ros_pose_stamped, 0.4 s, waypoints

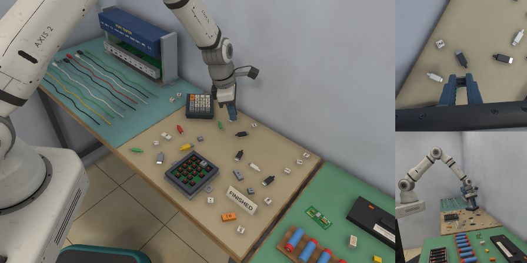R 431 -487 904, -1 -32 -95, -100 5 0, 15. Base. Camera -259 -408 1479, 72 3 -69, 9 -100 4
pose: {position: {x: 0.4308, y: -0.4873, z: 0.9042}, orientation: {x: 0.679, y: -0.716, z: 0.112, w: 0.117}}
gripper: {position: 0.0153}
base: {forward: 0.0000, left: 0.0000, turn_left: 0.000}

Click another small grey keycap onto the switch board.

pose: {position: {x: 0.3953, y: -0.4593, z: 0.9043}, orientation: {x: 0.425, y: -0.891, z: 0.068, w: 0.147}}
gripper: {position: 0.0116}
base: {forward: 0.0002, left: -0.0001, turn_left: 0.001}
